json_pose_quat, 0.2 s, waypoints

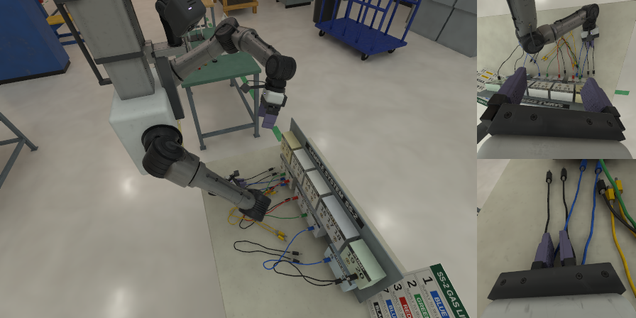R 322 -53 23, 85 23 -47, 26 -97 0, 14. L 401 -165 524, -34 -21 -92, 17 94 -28, 94. Base. Camera 175 -768 1033, 13 66 -74, 96 -26 -6
{"right": {"position": [0.322, -0.053, 0.023], "rotation": [0.067, -0.851, -0.113, -0.509], "gripper": 0.014}, "left": {"position": [0.401, -0.165, 0.524], "rotation": [0.161, -0.109, -0.973, 0.127], "gripper": 0.094}, "base": [0.000, 0.000, 0.000]}

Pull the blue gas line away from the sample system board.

{"right": {"position": [0.322, -0.054, 0.023], "gripper": 0.011}}
